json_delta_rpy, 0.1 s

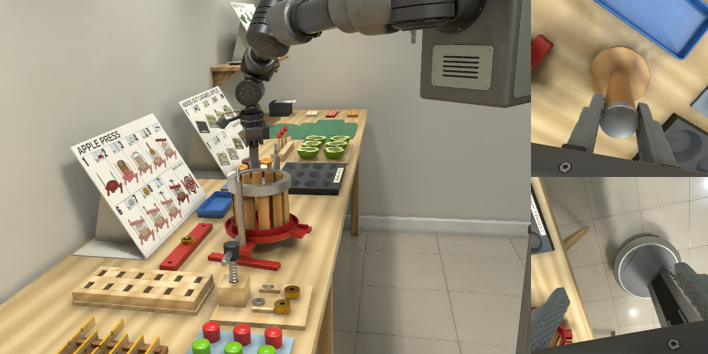R 419 -239 444, 0 0 -100, -70 -71 0, 110. L 662 211 124, 0 0 -100, 88 -47 0, 33. Base. Camera -499 947 511, 80 -53 -29, -56 -82 -5

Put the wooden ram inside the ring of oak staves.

{"left": {"position": {"x": -0.4, "y": 0.2, "z": 7.5}, "grip": 0.00}}
